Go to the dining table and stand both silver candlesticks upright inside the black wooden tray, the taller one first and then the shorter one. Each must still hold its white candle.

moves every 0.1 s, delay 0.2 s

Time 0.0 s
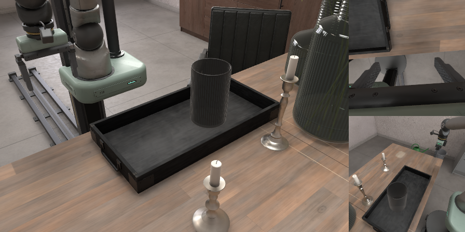C535 R418600430500600500420500440110e423512516

hold
R506501500
R515502501499498499500
R529504502497496498500
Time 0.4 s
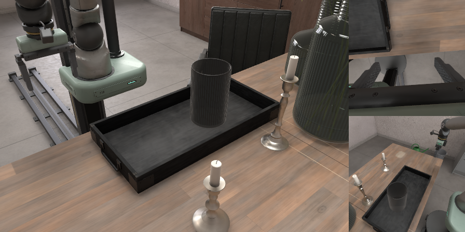C535 R419600430500600500420500441110e423512516

R542506502495494496500
R552507502494492495500
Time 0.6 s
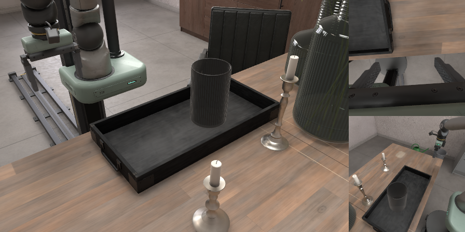C535 R424601430501600498421500438110e423512517

R555507502493490494500
R556506502493489492500
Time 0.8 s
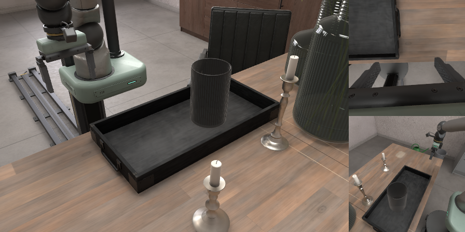C535 R436603431505600494425500433110e423511518

R557506503493488491500
R557505502492488491500
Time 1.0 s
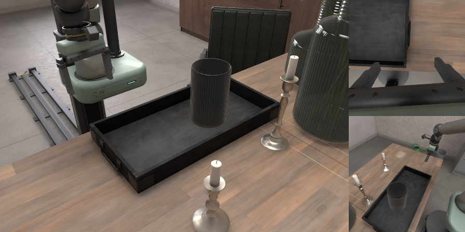C535 R448604431511599489431500427110e424511519

R557505503492487490500
R557505503493486489500
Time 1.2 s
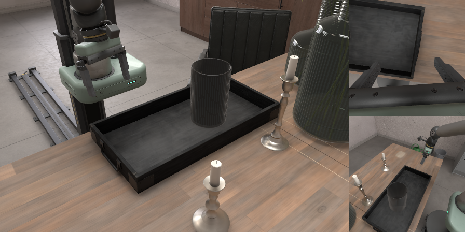C535 R461605431519597485438500421110e426511520

R555504502494486489500
R554504502494486488500
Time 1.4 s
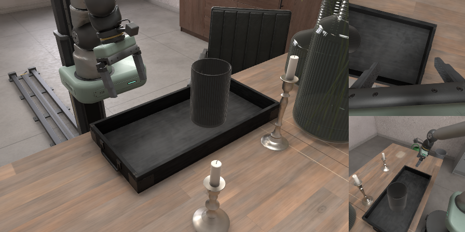C535 R474606432529594482447500415110e427512519

R554504503494487487462
R553503503495487487500
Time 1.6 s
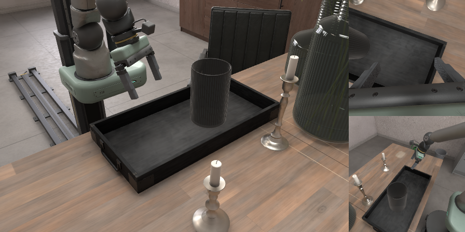C535 R486607433539590482457500410110e430513517

R553504504496486488500
R553504504496486487500
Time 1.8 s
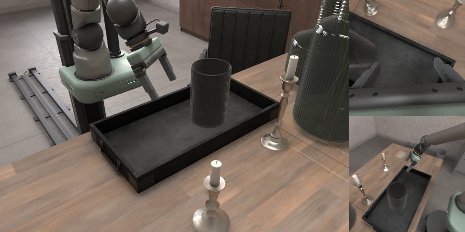C535 R498608433549586482466500406076e433514514

R554504504497486487500
R555505504498487487500
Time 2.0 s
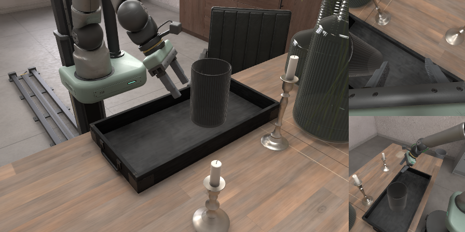C535 R507609434555582485474500404072e434514512

R556505505498487486500e520516474
R556506506499487487500
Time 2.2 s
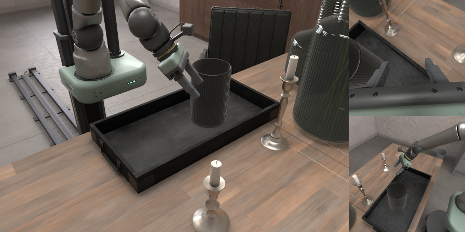C535 R522611435566574491486500401072e440518504

R556507507500487488500
R555508506500488488500
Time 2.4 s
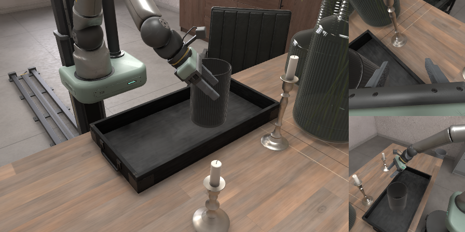C535 R535612437574567497496500400072e445522498

R555510506500489489500
R551512507501491491500
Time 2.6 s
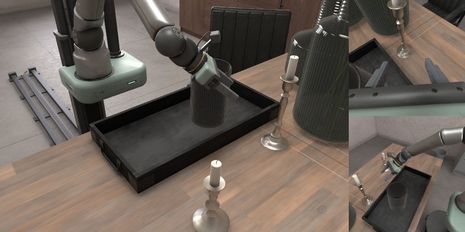C535 R547614438579561504505500400072e450528492

R545513507501493492500
R534511505501495494500
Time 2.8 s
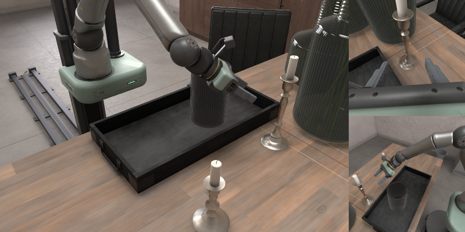C535 R559617440582556511513500401072e455534486

R523509503500497496500
R512505502500498498500
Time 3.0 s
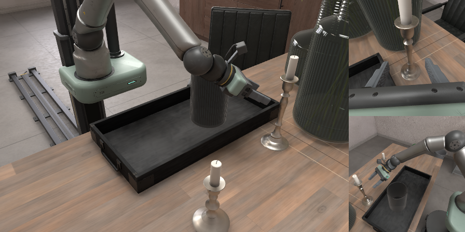C535 R567619441584552515517500401072e459540482

hold
hold
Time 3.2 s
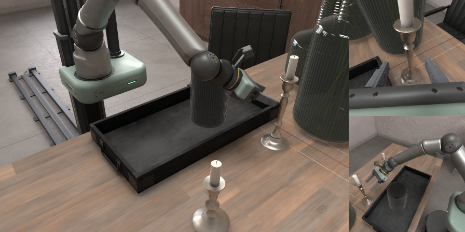C535 R570620442585550516519500402072e461542481

R500499500
hold
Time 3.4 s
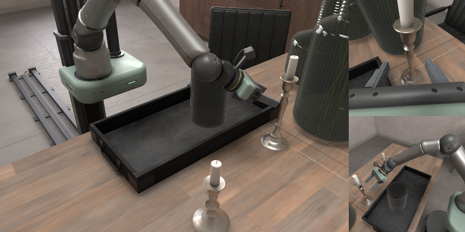C535 R570621442585550516519500402072e461542481

R502501500
R506504500
R513507500
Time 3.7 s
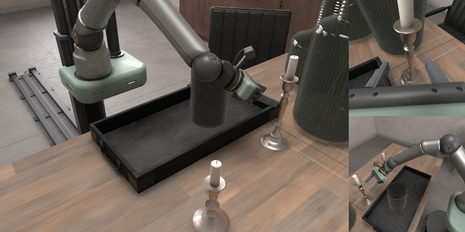C535 R570621442585550516519500402072e461542481

R521511501
R525514501
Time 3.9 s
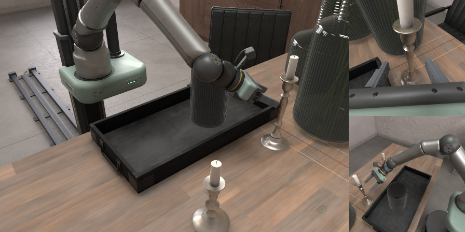C535 R571621442585550516519500402072e462543481

R523514502
R519511502
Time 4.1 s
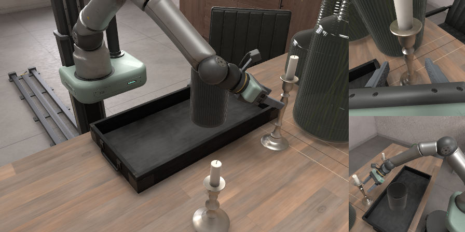C535 R577624442585550516519500402072e467548479

R513507502
R508504501
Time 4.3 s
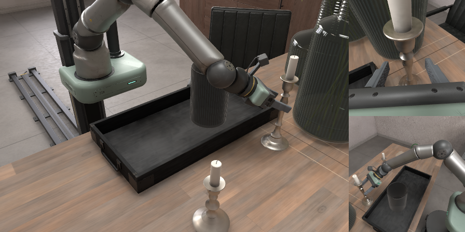C535 R582627442585550516519500402072e470552479

hold
R501501500
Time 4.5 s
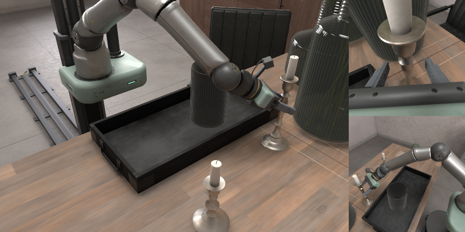C535 R585629443585550516519500402072e471553479

R500500500500500500460
R500500500500500500460
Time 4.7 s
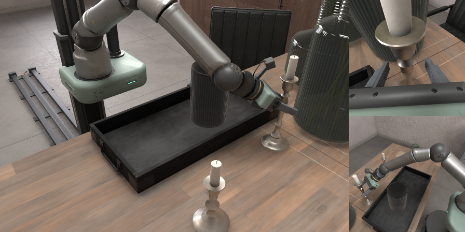C535 R585629443585550516519500402072e472553479

R501500500500500500460
R501500500500500500468
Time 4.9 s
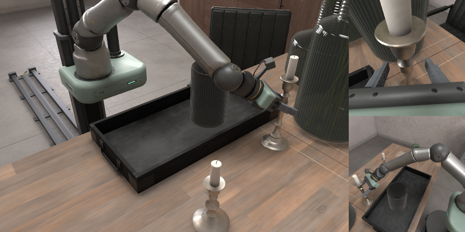C535 R585629443585550516519500402045e472553479

hold
hold
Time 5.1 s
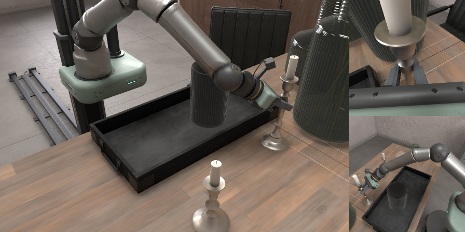C535 R585629443585550516519500402023e472553479

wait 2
R500493500
R500484500
R497470499500501499500e496484511
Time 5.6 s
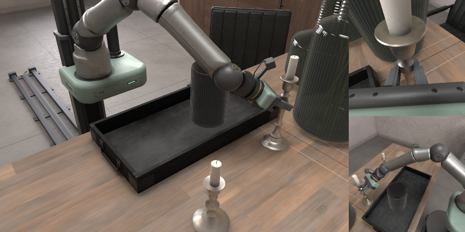C535 R585629443585550516519500402023e472553479

R493461496
R485459493500502499500
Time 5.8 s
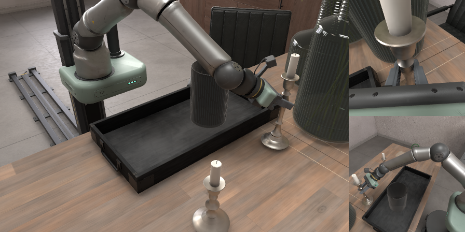C535 R585625443585551516518500402023e471550481

R475464489499504500500
R463474486499505500500
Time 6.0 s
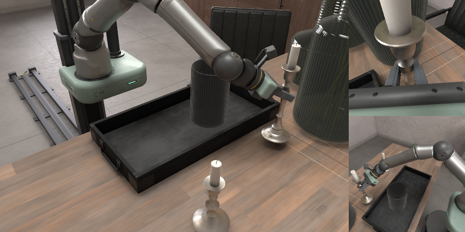C535 R583616442585550515517500402023e468545484

R455483486500506499500
R450490487500507499500
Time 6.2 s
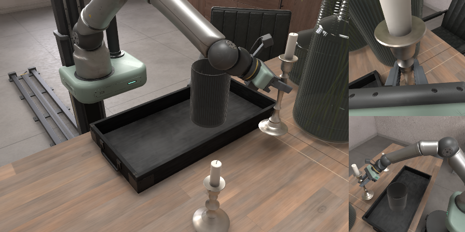C535 R577609439585551512514500401023e462539486

R449494491500507500500
R448497494500506500500
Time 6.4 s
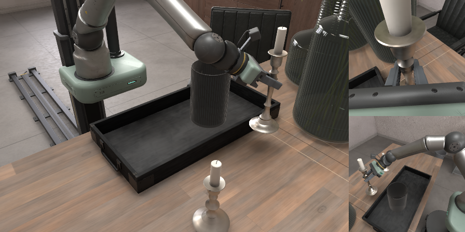C535 R566606436586550507509500400023e455533487

R448499497500506500500
R448500501500507500500
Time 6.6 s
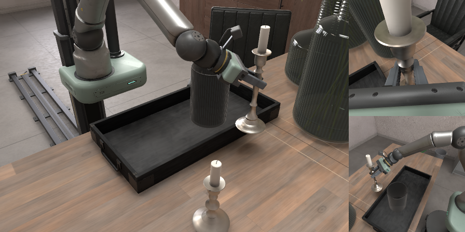C535 R554605434587550503503500400023e448528489

R448500505500507500500
R448501509500507500500
